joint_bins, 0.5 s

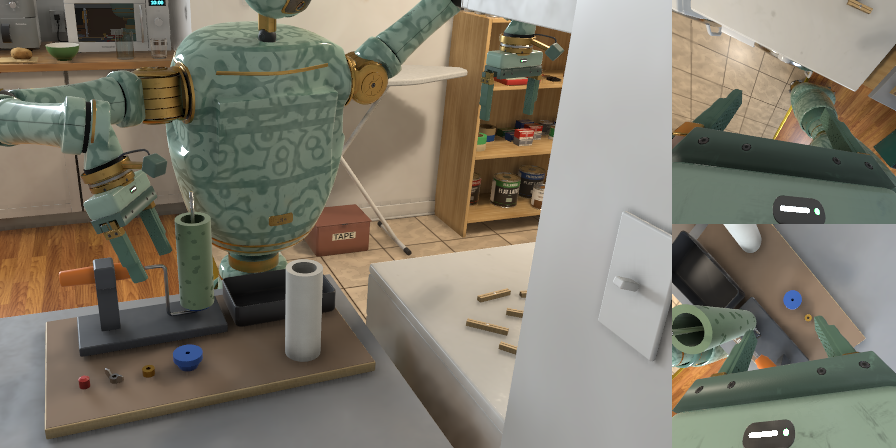R joints 106 76 -87 100 -105 93 -55, 508 -385 183, 24 29 -93, 78 -63 1, 81. L joints 3 131 14 105 162 -101 52, 411 390 305, 0 0 -100, 0 -100 0, 110. Torso joints 282. Base. Camera 1393 -608 635, -78 48 -40, 51 86 4

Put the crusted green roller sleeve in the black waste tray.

121 184 146 172 201 68 130 220 128 128 128 128 128 128 128 255 128 128 128 128
